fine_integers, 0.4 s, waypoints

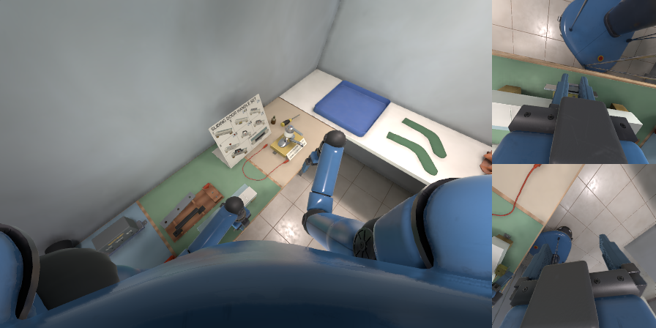R 468 -387 968, 0 0 -100, 0 -100 0, 94. L 261 -10 824, -15 -13 -98, -67 74 0, 23. Base. Camera 98 -7 1684, 51 -5 -86, -10 -100 0
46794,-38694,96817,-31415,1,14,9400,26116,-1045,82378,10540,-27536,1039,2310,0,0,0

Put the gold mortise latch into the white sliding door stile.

46776,-38684,96837,-31417,1,6,9400,26473,-638,82062,10488,-28294,734,1364,-2,-4,-1
